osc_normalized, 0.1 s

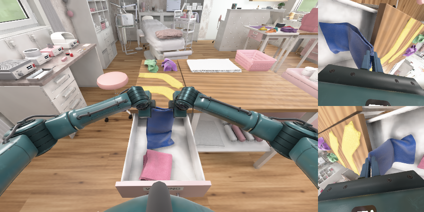R 594 -77 856, 61 10 -79, -79 -1 -61, 5. L 593 47 857, 60 -14 -79, 80 1 61, 8. Base. Head 0 40. Camera 114 0 1279, 77 0 -64, 0 -100 0

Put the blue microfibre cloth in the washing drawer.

[0.046, -0.001, -0.048, 0.000, 0.000, 0.000, 1.00, 0.047, 0.000, -0.048, 0.000, 0.000, 0.000, 0.86, 0.000, 0.000, 0.000, 0.000, 0.000]
